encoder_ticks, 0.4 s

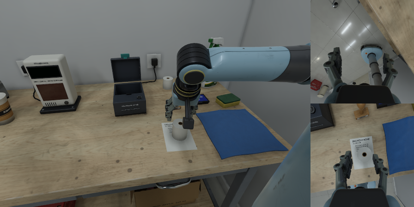R joints -26 55 128 22 -87 86, 300 -464 105, 24 -35 -90, -82 -58 1, 58. L joints 53 0 62 0 -115 0, 613 241 227, 0 0 -100, 0 -100 0, 104. Torso joints 630. Camera 122 -72 428, 48 -68 -55, -81 -58 0
1750,2676,3505,2300,1062,3031,58,2654,2048,2751,2047,740,2048,104,630

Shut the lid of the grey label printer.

1972,2618,3392,2339,986,2885,58,2653,2048,2753,2047,739,2048,104,629
